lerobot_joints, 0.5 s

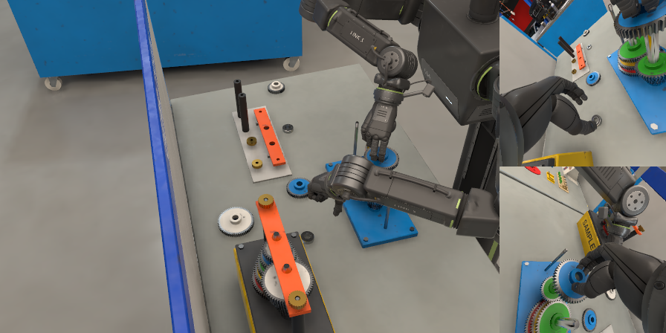R joints 105 4 -92 118 67 -68 72, 339 159 203, 0 0 -100, 65 76 0, 20, tips 12 22 104, 19 56 106, 4 54 105, -9 36 47, -18 35 43. L joints 78 65 -79 106 108 -62 -41, 480 217 135, 0 0 -100, -25 97 0, 40, tips 12 -13 104, 20 -65 105, 6 -65 106, -9 -34 55, -18 -33 50. Torso joints 713. Base. Camera 756 980 1047, -10 -71 -70, -97 21 -8
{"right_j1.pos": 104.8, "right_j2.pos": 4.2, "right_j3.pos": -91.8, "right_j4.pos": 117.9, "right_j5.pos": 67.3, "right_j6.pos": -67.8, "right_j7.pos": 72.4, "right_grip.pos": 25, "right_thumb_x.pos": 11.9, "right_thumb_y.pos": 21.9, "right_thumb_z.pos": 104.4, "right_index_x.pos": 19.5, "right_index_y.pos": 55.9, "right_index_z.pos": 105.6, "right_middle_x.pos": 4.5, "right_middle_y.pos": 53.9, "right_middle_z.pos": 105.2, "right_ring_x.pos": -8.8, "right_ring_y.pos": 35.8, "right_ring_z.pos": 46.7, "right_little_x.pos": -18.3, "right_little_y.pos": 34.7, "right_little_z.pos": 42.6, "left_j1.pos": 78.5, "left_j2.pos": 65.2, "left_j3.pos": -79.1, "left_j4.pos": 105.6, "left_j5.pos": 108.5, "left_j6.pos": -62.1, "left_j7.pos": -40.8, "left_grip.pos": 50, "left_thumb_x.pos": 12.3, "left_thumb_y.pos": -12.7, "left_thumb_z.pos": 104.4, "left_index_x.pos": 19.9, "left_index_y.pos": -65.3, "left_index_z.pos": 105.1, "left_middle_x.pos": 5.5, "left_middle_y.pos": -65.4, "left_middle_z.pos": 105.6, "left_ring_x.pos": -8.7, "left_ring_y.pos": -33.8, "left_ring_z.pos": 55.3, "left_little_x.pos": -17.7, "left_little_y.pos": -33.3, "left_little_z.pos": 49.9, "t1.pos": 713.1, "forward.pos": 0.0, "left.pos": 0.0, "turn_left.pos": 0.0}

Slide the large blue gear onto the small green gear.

{"right_j1.pos": 96.7, "right_j2.pos": 7.2, "right_j3.pos": -96.2, "right_j4.pos": 119.8, "right_j5.pos": 57.3, "right_j6.pos": -61.9, "right_j7.pos": 76.0, "right_grip.pos": 7, "right_thumb_x.pos": 13.5, "right_thumb_y.pos": 42.9, "right_thumb_z.pos": 97.5, "right_index_x.pos": 18.1, "right_index_y.pos": 44.0, "right_index_z.pos": 102.1, "right_middle_x.pos": 4.5, "right_middle_y.pos": 44.2, "right_middle_z.pos": 101.2, "right_ring_x.pos": -8.5, "right_ring_y.pos": 35.6, "right_ring_z.pos": 46.8, "right_little_x.pos": -17.7, "right_little_y.pos": 33.9, "right_little_z.pos": 43.4, "left_j1.pos": 78.5, "left_j2.pos": 65.1, "left_j3.pos": -79.2, "left_j4.pos": 105.7, "left_j5.pos": 108.4, "left_j6.pos": -62.1, "left_j7.pos": -40.7, "left_grip.pos": 49, "left_thumb_x.pos": 12.0, "left_thumb_y.pos": -12.6, "left_thumb_z.pos": 104.4, "left_index_x.pos": 19.9, "left_index_y.pos": -64.8, "left_index_z.pos": 105.3, "left_middle_x.pos": 5.5, "left_middle_y.pos": -66.2, "left_middle_z.pos": 105.6, "left_ring_x.pos": -8.7, "left_ring_y.pos": -33.7, "left_ring_z.pos": 55.2, "left_little_x.pos": -17.7, "left_little_y.pos": -33.4, "left_little_z.pos": 49.7, "t1.pos": 713.2, "forward.pos": 0.0, "left.pos": 0.0, "turn_left.pos": 0.0}
